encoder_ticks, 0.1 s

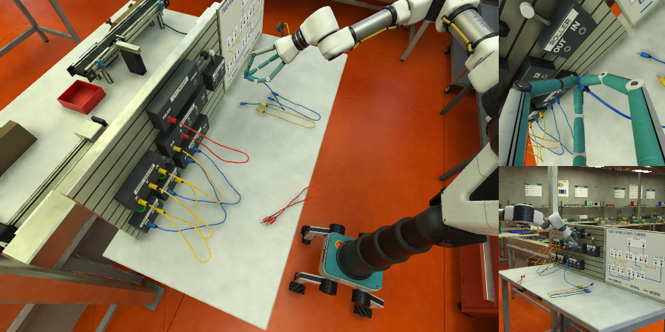R joints 98 70 -110 114 55 -41 -133, 702 -327 270, 70 18 -69, -67 -18 -72, 8, tips 0 -13 200, 9 -2 196, -9 -1 196. Torso joints 474. Base. Camera 484 374 899, 14 -47 -87, -95 -31 2
3165,2845,801,3345,2669,1585,534,8,0,-13,200,9,-2,196,-9,-1,196,474,0,0,2048

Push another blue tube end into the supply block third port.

3140,2753,812,3375,2562,1509,710,12,0,-12,200,-11,-5,188,11,-5,188,476,0,0,2048
